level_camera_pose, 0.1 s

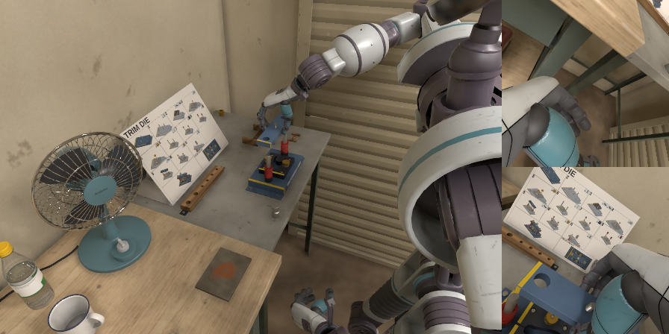R 64 643 1039, -3 100 1, -90 -3 43, 46, tips 22 25 153, 33 92 154, 8 91 155. L 166 917 547, 47 39 79, 84 -49 -25, 40, tips 21 -27 153, 30 -88 155, 6 -88 154. Base. Camera 1695, -2 62 78, 100 4 0
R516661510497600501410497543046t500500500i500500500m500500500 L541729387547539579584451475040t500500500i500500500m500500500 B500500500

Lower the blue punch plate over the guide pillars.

R518660503498600501409498542031t502531492i499484496m500485495 L542729387t499500500
